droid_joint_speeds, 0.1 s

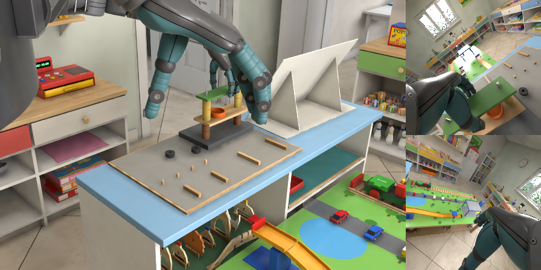R joints 36 124 -13 133 108 -58 34, 388 -361 485, 0 0 -100, 100 0 0, 96, tips 15 -12 123, 21 106 124, 4 106 125, -13 107 122. L joints 52 78 -65 77 121 -56 -68, 518 517 174, 1 0 -100, -64 77 -1, 61, tips 15 -8 125, 24 -84 126, 6 -84 126, -10 -42 57. Torso joints 488. Base. Camera 351 -829 682, 7 89 -44, 100 -7 1

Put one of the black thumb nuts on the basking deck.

[0.00, 0.00, 0.00, 0.00, 0.00, 0.00, 0.00, 0.00, 0.000, 0.000, 0.000, 0.000, 0.000, 0.000, 0.000, 0.000, 0.000, 0.000, 0.000, 0.000, 0.00, 0.00, 0.00, 0.00, 0.00, 0.00, 0.00, 0.31, 0.000, -0.013, 0.001, 0.001, 0.018, 0.001, 0.001, 0.019, 0.001, 0.000, 0.001, 0.012, 0.000, 0.000, 0.000, 0.00]
